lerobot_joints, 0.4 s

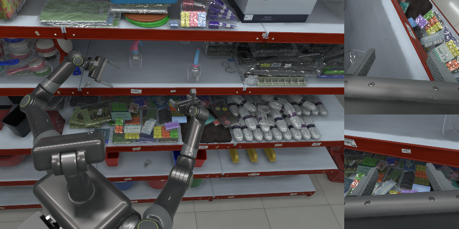R joints 67 -7 60 47 -69 143, 728 135 1224, 41 83 -39, 90 -43 2, 86. L joints 34 79 92 100 -74 106, 575 452 1278, 65 -43 -63, -75 -20 -63, 94. Torso joints 786. Camera -98 -420 2168, 55 40 -73, 64 -76 7
{"right_j1.pos": 67.5, "right_j2.pos": -6.7, "right_j3.pos": 60.1, "right_j4.pos": 46.7, "right_j5.pos": -68.6, "right_j6.pos": 143.4, "right_grip.pos": 78, "left_j1.pos": 33.9, "left_j2.pos": 78.8, "left_j3.pos": 92.1, "left_j4.pos": 100.1, "left_j5.pos": -74.5, "left_j6.pos": 106.4, "left_grip.pos": 85, "t1.pos": 786.5}

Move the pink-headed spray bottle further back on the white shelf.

{"right_j1.pos": 69.5, "right_j2.pos": -9.2, "right_j3.pos": 58.6, "right_j4.pos": 43.8, "right_j5.pos": -63.8, "right_j6.pos": 146.9, "right_grip.pos": 78, "left_j1.pos": 37.9, "left_j2.pos": 74.0, "left_j3.pos": 85.4, "left_j4.pos": 98.4, "left_j5.pos": -74.8, "left_j6.pos": 118.5, "left_grip.pos": 85, "t1.pos": 786.5}
